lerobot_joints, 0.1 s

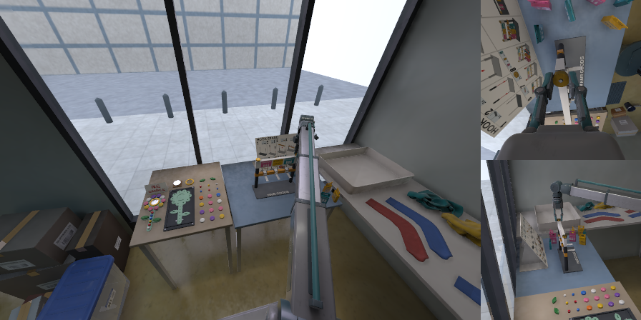R joints 28 100 208 208 0 -100 68, 811 -407 226, 0 1 -100, -99 11 0, 27. Torso joints 619. Base. Camera 40 151 823, 78 -17 -60, -22 -98 0
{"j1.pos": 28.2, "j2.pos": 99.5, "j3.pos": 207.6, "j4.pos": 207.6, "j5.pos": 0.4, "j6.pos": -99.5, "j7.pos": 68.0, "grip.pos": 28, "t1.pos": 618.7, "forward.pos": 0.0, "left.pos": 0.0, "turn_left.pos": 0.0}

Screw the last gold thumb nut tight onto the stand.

{"j1.pos": 28.2, "j2.pos": 99.6, "j3.pos": 207.5, "j4.pos": 207.5, "j5.pos": 0.4, "j6.pos": -99.5, "j7.pos": 77.2, "grip.pos": 0, "t1.pos": 618.8, "forward.pos": -0.2, "left.pos": 0.0, "turn_left.pos": 0.0}
